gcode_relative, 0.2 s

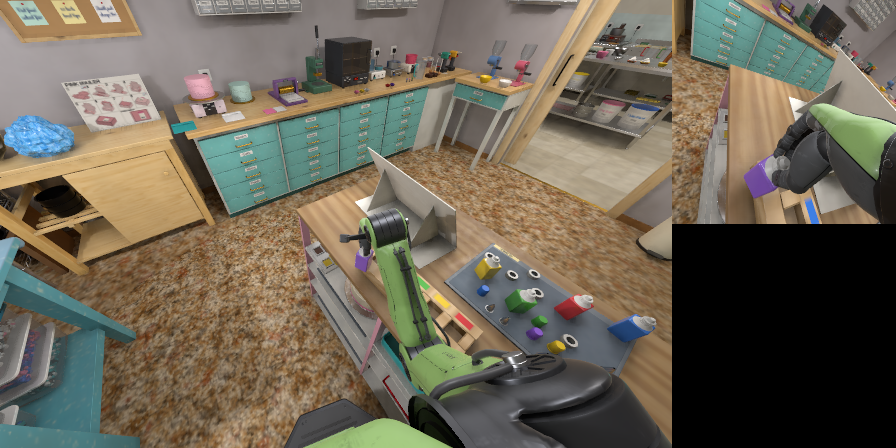R 495 -228 159, 0 0 -100, 95 -31 0, 15, tips 13 28 124, 23 56 125, 7 59 125, -10 43 56. Base. Head -17 46. Camera 127 -24 682, 66 -21 -72, -30 -95 0

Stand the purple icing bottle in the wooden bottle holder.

G91 G1 X9.5 Y-30.0 Z-2.2 A0.1 B0.0 C-7.1 S0.5
